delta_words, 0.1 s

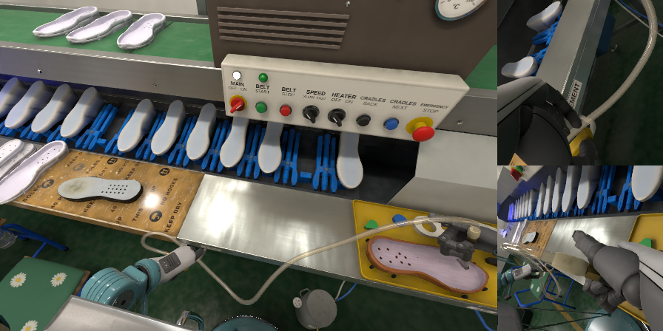R 371 410 114, -87 9 -48, -37 51 78, 0, tips 65 96 79, 22 46 66, 5 45 59. L -169 614 164, -7 97 23, -78 9 -63, 11, tips 19 -28 107, 17 -64 109, 6 -44 74. Base. Head 12 50. Camera 588, 0 76 64, 100 0 0

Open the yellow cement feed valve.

R right 27 down 15 near 5 tipaway 0t499500501i500501494m501503495 L right 7 down 1 away 12 tipaway 1 ccw 10 tipright 1 close 11t499496499i500500499m500500500 B500500500
